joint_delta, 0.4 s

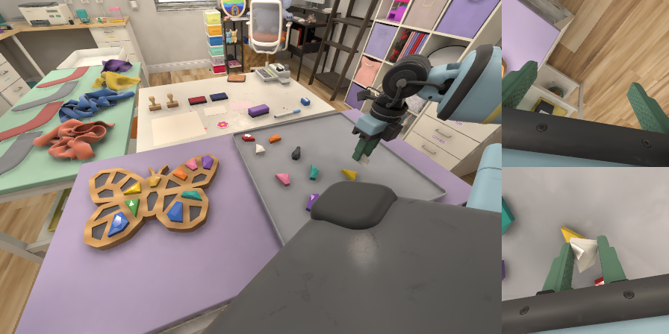R joints 104 116 -74 123 -83 86 24, 274 -552 78, 0 0 -100, -29 -96 0, 29. L joints 15 126 40 110 128 -94 39, 414 336 286, 0 0 -100, 0 100 0, 110. Torso joints 328. Base. Head -43 46. Camera 198 -55 430, 51 -47 -72, -68 -73 0

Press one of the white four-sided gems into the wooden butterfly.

R482302570507471560730492 L500499500500500501500500 B500500500 E500500
